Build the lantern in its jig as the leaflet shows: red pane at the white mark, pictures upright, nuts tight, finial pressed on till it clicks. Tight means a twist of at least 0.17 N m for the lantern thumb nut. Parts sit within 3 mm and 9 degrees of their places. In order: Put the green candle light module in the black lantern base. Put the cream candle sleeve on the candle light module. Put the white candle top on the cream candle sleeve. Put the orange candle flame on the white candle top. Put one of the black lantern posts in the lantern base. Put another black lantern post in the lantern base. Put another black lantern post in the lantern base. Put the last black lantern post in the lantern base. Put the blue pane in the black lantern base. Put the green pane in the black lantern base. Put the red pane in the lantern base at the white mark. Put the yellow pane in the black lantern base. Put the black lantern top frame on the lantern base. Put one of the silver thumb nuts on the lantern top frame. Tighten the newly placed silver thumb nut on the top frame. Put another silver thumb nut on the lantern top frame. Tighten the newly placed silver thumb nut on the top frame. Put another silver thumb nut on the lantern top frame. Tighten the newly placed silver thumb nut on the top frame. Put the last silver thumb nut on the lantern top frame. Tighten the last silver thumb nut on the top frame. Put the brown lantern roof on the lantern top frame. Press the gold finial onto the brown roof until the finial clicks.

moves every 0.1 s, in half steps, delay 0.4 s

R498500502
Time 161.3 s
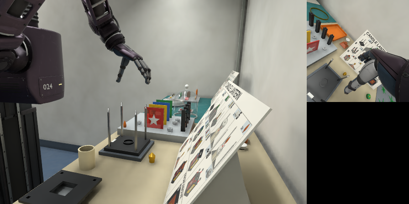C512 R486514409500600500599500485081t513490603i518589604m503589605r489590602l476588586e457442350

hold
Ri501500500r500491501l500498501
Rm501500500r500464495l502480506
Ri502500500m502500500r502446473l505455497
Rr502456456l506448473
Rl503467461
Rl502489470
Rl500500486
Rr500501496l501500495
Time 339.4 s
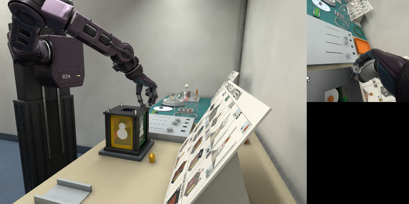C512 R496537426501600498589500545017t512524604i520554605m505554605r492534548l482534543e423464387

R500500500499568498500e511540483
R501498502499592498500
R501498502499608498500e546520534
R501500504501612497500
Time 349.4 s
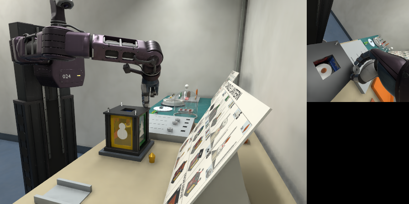C512 R496537426500600499495501600027t513519604i520559605m506560606r492534555l482533550e436488393

R502498503
Ri500494500m500494500
Rt500499500i500499500m500494500
Rt500505499i499496499m500497499
Rt500511497i499494498m499496497r500500498l500500498
Rt501514496i499493498m499495497
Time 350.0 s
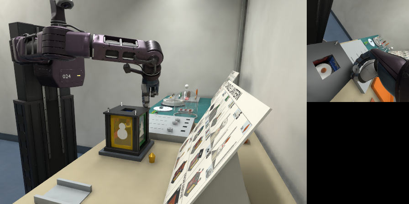C512 R496537426500600499495501600020t513522605i520555606m506555606r492534555l482533550e436488393

Rt500511497i499494498m499496498r500500498l501500498
Rt500511497i499493498m500495498r500500498l501501498
Rr500500498
R499500503500510500500r500500498l500500498
R499500503499548498500e465484465
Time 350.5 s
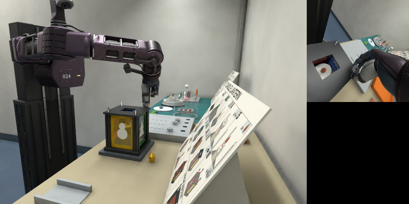C512 R496537426500600499495501600018t513523604i520554606m505554605r492534553l482533548e436488393

R499500503499590498500r500500498l500500498
R499498503499612498500t501512497r500500498e437444451
R499498503501612497500t502514496i498492497m500494498r500500498l500501498
R499498503501598497500t502515496i498491498m500493498r500501498e468406499
R501498504502586496500
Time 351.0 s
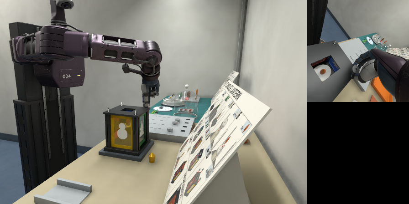C512 R497537426500600498507502600018t513523604i521554606m505553605r492534551l482533546e433487390

R502500506502576499500l500501499
R501500504502562499500r499501499e523382590
R499498503500548500500e529402598
R499500503500540500500e519440569
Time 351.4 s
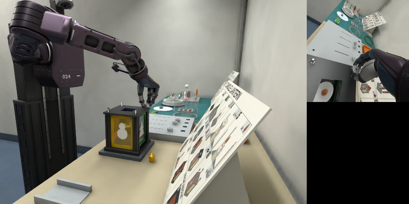C512 R496537426500600498572502569018t512523604i521553605m505553605r492534549l482534544e423473384

R499500503500540500500t504514496i498494498m500495498
R499500503500540500500t505513497m500496498
R501500502500546500500t505514497m499495498e499530472
R501500504499570498500t504515495i499492497m499494497e506548470
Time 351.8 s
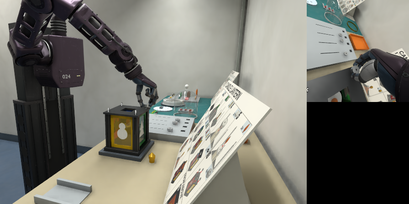C512 R496537426500600498595500532017t511522604i520552606m506553605r491536547l482535543e427451399

R501500504501596497500t503516495i499491497e522554483
R502498503501614497500e542552509
R502498503499616498500
R501500504499616498500m500494498e558506574
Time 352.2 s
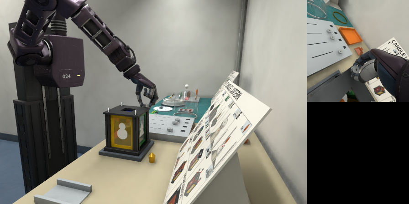C512 R496537426500600499600501504018t513523604i520553606m505553605r491536547l482535543e427451399

R501498504499618498500e556488597
R502498503499620498500e553496599
R501500502500610500500e543498599
R501498504500572500500
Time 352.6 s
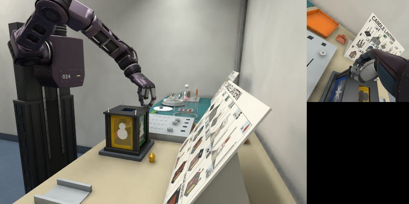C512 R496537426500600499578499438017t512523604i521553606m505553605r491536547l482535543e434461400

R501498504500532500500
hold
hold
R501498502500494500500t504512497i498493498m500495498
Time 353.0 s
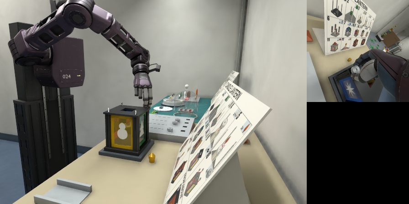C512 R496537426500600499511499401017t512523604i521553605m505553605r491536547l482535543e444459418

R501500502500482500500t501504499i499498499m500498499
R501500502501448502500t500499500i500501500m500501500e484500453
R501498502499412503500t500497500i501503500m500503500
R501500502501390502500t500496500i500504500m500504500
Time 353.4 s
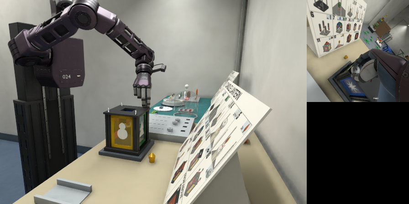C512 R496537426500600499497499400017t512523604i521553606m505554605r491536547l482535543e445460422

R498500504501384502500e448502410
R498500504501386502500t499498500i500502500e442530392
R498500501501386502500t500501500i500502500m500502500r500499502l500500501
R497500499501384502500t500501500r500499503l500499503
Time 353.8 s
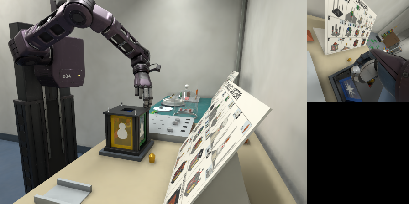C512 R497537426500600499529499404021t512521604i520555606m505555606r491536547l482535543e442459415

R497500502500386500500e448506446
R497500502500402500500m501500500r500499505l501498504
R499498503501418502500l500500503
R503498501501426502500r500499504e485522477
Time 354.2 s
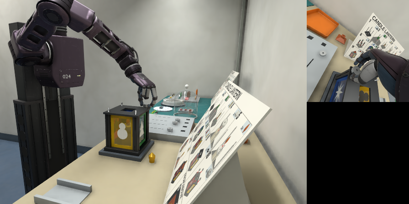C512 R497537426499600499589500454027t512518604i520558606m505558606r491536548l482535543e432462396

R503498501500428500500r500500502l500500501
R500500500500428500500r500500502l500500501
R501500502500426500500
R499500503501414502500
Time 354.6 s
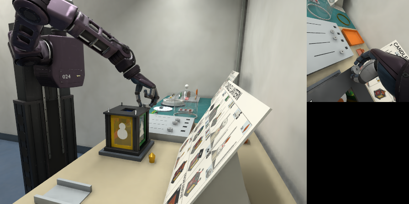C512 R496537426499600498598501521027t512519604i520559606m505559606r491534553l482533548e424462389

R499500503501398502500
R499500503500388500500e556560538
R501500504500386500500e572526563
R499498506500416500500
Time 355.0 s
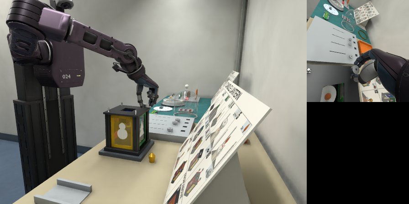C512 R497537426500600498576501565027t512520604i520559606m506559606r491534555l481534549e423475383

R499498506500458500500
hold
hold
hold
